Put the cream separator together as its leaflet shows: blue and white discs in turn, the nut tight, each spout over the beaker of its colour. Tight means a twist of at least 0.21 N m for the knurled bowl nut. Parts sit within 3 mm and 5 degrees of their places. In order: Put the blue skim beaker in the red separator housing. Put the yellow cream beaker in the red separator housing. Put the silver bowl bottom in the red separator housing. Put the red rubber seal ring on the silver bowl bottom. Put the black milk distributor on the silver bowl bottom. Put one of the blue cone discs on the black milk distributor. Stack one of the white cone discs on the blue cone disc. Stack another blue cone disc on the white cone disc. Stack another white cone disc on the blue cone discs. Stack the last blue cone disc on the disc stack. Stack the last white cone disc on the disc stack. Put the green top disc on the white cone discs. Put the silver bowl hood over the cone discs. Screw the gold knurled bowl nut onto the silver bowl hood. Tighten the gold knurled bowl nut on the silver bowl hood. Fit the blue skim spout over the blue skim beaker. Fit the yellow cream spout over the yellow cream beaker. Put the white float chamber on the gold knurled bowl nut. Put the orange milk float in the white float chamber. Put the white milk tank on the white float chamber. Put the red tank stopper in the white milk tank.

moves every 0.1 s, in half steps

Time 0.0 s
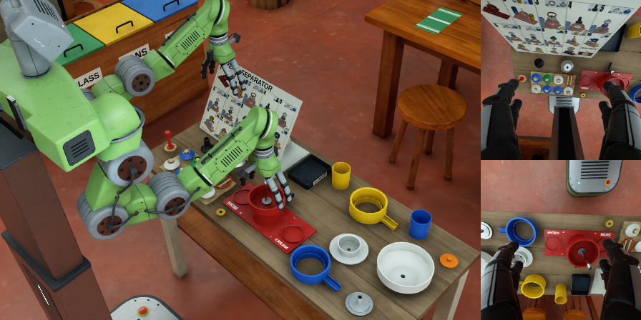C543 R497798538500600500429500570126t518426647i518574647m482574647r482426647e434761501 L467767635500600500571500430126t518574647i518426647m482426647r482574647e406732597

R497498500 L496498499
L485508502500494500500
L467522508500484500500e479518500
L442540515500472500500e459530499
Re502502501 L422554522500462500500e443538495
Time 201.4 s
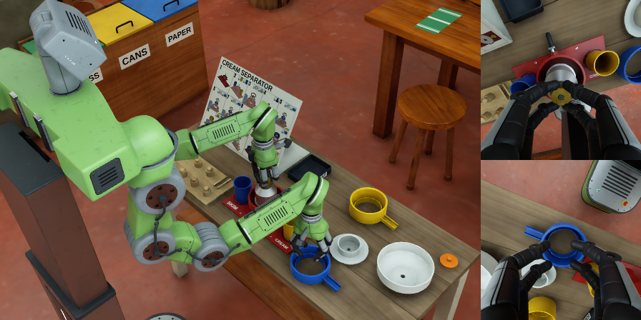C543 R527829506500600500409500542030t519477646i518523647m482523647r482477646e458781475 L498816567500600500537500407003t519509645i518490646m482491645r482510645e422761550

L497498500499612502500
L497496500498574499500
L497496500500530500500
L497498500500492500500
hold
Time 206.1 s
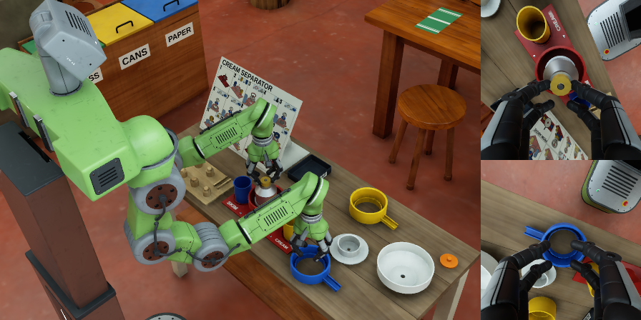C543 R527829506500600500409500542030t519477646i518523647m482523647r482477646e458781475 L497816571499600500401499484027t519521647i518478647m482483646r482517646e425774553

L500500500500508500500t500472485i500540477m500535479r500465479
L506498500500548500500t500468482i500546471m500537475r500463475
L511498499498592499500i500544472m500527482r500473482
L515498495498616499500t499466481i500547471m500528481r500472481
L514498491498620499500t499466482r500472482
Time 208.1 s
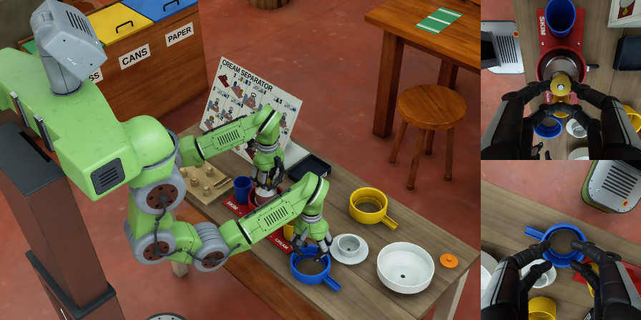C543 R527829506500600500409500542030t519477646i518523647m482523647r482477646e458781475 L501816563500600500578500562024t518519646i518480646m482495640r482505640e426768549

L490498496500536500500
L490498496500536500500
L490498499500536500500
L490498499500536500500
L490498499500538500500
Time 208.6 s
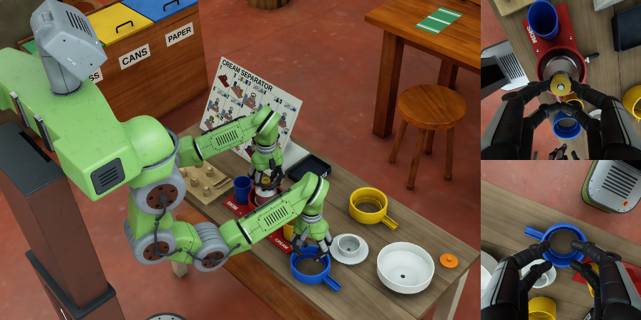C543 R527829506500600500409500542030t519477646i518523647m482523647r482477646e458781475 L499816562500600499594500534024t519519646i518480646m482495640r482505640e425768549

L490498499500536500500
L492498501500522500500
hold
L494498500501502498500
hold
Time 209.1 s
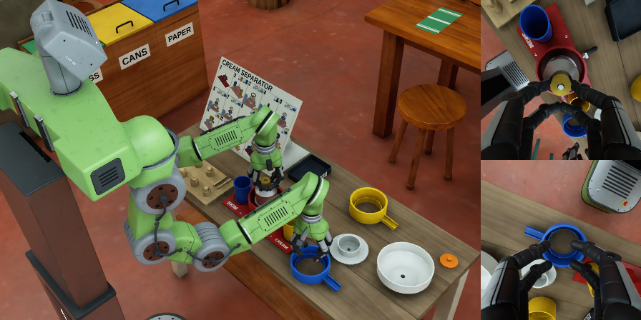C543 R527829506500600500409500542030t519477646i518523647m482523647r482477646e458781475 L499816562500600500598500521024t519520646i518480646m482495640r482505640e424767549

hold
L493498502500516500500
L492498501500530500500
L489498501500536500500
L489498501500538500500
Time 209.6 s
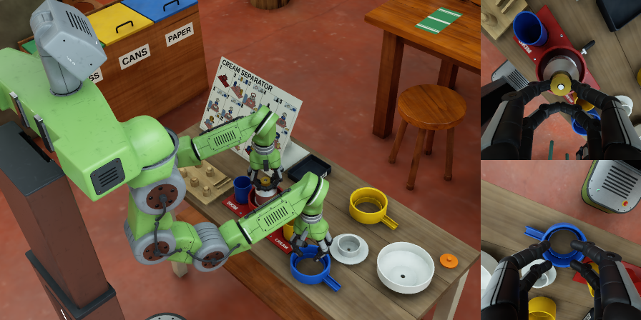C543 R527829506500600500409500542030t519477646i518523647m482523647r482477646e458781475 L498816562500600499600500502024t520520646i518480646m482495640r482505640e423767549

L490498502500538500500
L489498504500538500500
L489498504501540498500
L490498502501538498500
L492498503500524500500
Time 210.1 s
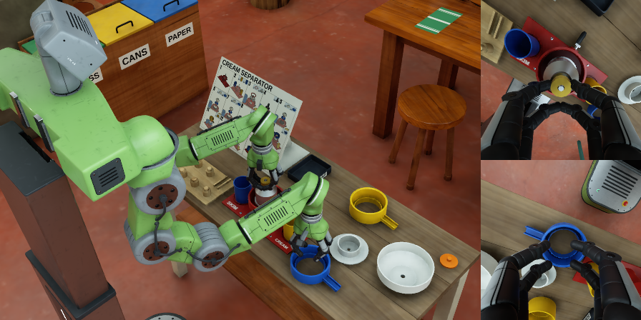C543 R527829506500600500409500542030t519477646i518523647m482523647r482477646e458781475 L496816563500600500596500471024t520520646i518480646m482495640r482505640e422767549

hold
hold
hold
Lt499482493i500526489m500516492r500485492
L495496496t500501500i500501500m500501500r500499500
Li500499500m500499500r500501500
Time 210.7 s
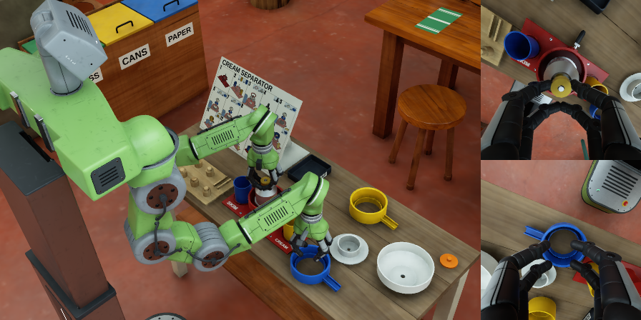C543 R527829506500600500409500542030t519477646i518523647m482523647r482477646e458781475 L496816563500600500595500470025t520521646i518479646m482494641r482505641e422766549

Lt500501500i500499500r500501500
Lt500501499i500499499m500499499r500501499
L496498499t500501500i500498500m500498500r500502500
Lt499508500i500492500m500486503r500514503
Lt498509500i500492500m500483504r500517504
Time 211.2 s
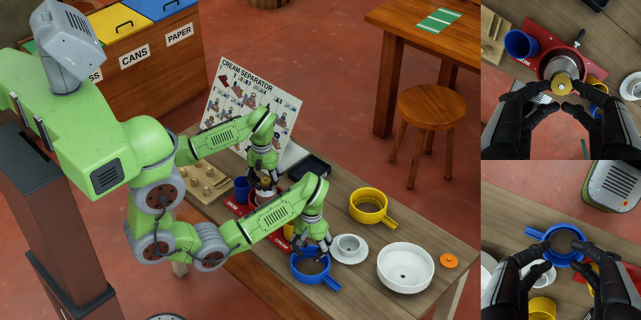C543 R527829506500600500409500542030t519477646i518523647m482523647r482477646e458781475 L496816562500600500595500469034t520525647i518475647m482489642r482510642e422767549

Lt498506500i500495500m500484504r500516504
Lt499500500i500499500m500490503r500510503
Li500501500r500506501
Lt500498500m500497501r500504501
L497500500m500498500
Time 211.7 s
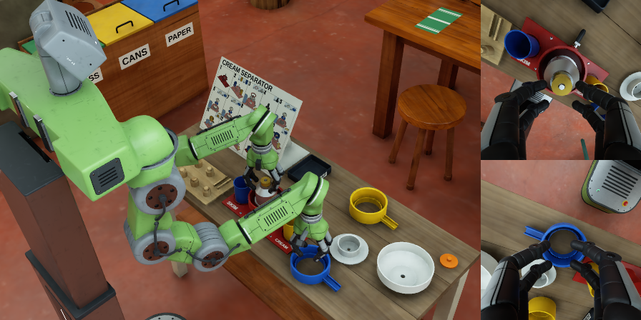C543 R527829506500600500409500542030t519477646i518523647m482523647r482477646e458781475 L496816562500600500595500470043t518530647i518471647m482473647r482528646e422767549

hold
hold
hold
R497500503500522500500t500494500i500506500m500506500r500494501 L496478502
R499502507500546500500t500489500i500511500m500512500r500488501 L493460508
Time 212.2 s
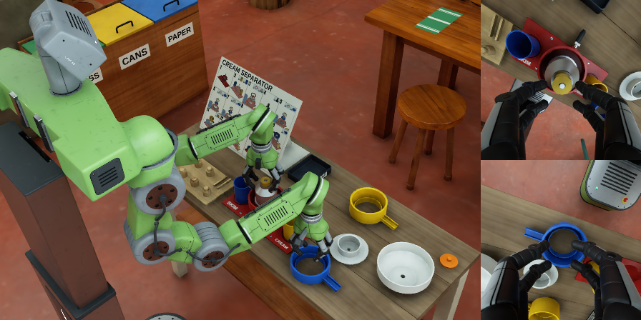C543 R527830506500600500414500551036t519474647i518526647m482525647r482475647e458781475 L496813563500600500595500470042t518529647i518471647m482471646r482529647e422766549

R498506511500572500500t500484500i500516500m500516500r500484500 L480454525501494498500
R499506513500590500500t500483500i500518500m500518500r500482500 L462466547500486500500
R498510514500602500500t500483500i500519500m500519500r500482500 L445480569500480500500
R500510516500604500500t500483500i500519500m500519500r500481500 L436496582500476500500
R498514514498598499500t500483500i500518500m500518500r500481500 L432512590500474500500
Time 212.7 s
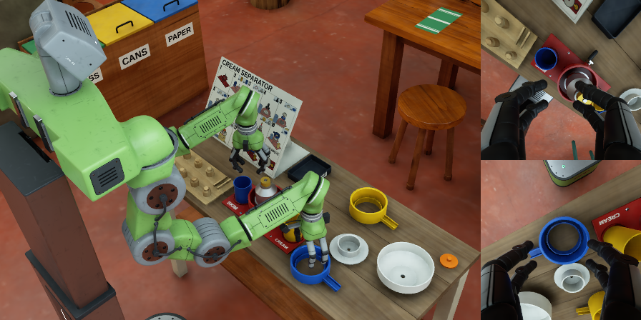C543 R528832509499600500471500596084t519450647i518550647m482550647r482451647e459778476 L486808575501600500598499482042t518529647i518471647m482471646r482529647e415765553

R499514513500586497500t500482500i500518499m500518499r500482499 L432520590500472500500
R499516510501566498500t500486500i500514499m500514499r500486499 L432526587500474503500
R499516507501546498500 L434526585500474503500
R499510502500524500500m500504500r500496500 L434530585502474501500
R497504500 L434532585502474501500
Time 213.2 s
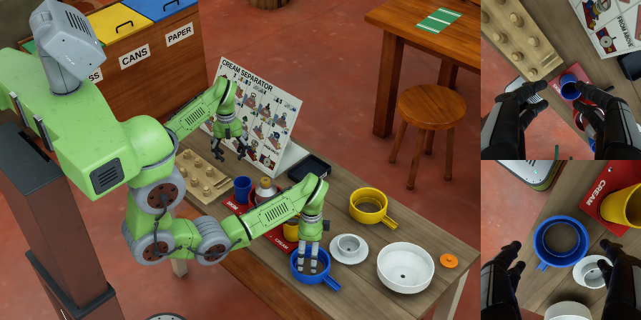C543 R528836512500600500523500597123t519430647i518569647m482569646r482431646e459777477 L470814598501600499600499506042t518529647i518471647m482471646r482529647e405770560

L435534584502474501500
L435534584500474500500
L435536584501474498500
L436536582503476500500
L443536575502478501500
